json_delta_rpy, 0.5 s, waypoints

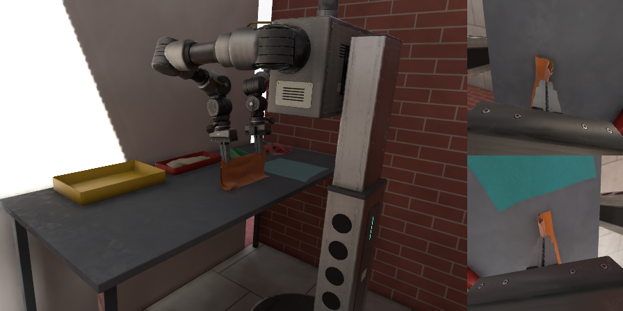R 365 -137 113, -17 5 -98, -98 5 18, 2. L 375 75 112, -18 -2 -98, 98 -5 -18, 2. Base. Camera -426 1019 448, 61 -75 -25, -77 -64 4

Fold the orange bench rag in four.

{"right": {"position": {"x": 42.2, "y": -4.0, "z": -40.0}, "rotation": {"roll": 0.4, "pitch": 8.6, "yaw": 0.8}, "grip": 0.00}, "left": {"position": {"x": 35.9, "y": 3.7, "z": -40.0}, "rotation": {"roll": 0.4, "pitch": 8.3, "yaw": 1.1}, "grip": 0.00}}
